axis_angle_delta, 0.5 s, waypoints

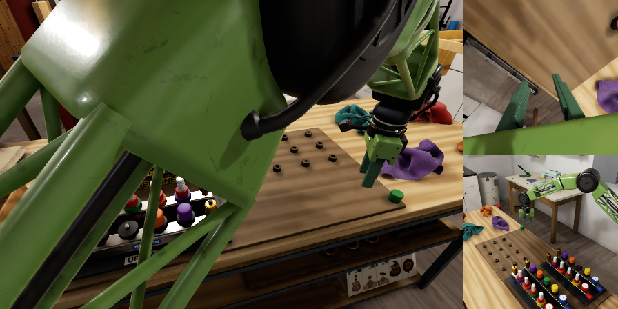R 990 -231 960, -1 0 -100, 97 25 -1, 44. Base. Camera 428 -194 1367, 68 43 -59, 53 -85 0

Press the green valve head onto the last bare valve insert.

position: 6.6 -8.4 -3.0; rotation: -0.07 -0.16 0.99 2.7
base: 0.0 0.0 0.0
